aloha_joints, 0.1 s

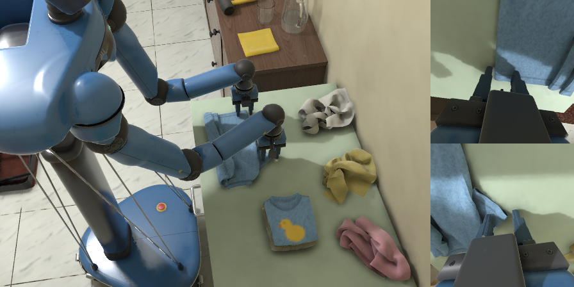R joints -24 25 74 0 -100 -66, 543 -6 822, 0 -1 -100, 100 1 0, 39. L joints -1 9 98 0 -107 -89, 487 210 822, 0 0 -100, -100 -1 0, 38. Torso joints 675. Base. Camera 297 -898 2172, 4 58 -81, 99 -13 -5
[-0.014, 0.155, 1.718, 0.001, -1.876, -1.550, 0.40, -0.427, 0.445, 1.298, -0.006, -1.747, -1.154, 0.42, 0.675, 0.000, 0.000, 0.000]

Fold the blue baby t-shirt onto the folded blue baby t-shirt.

[-0.014, 0.150, 1.700, 0.001, -1.852, -1.551, 0.40, -0.428, 0.440, 1.279, -0.006, -1.723, -1.153, 0.42, 0.675, 0.000, 0.000, 0.000]
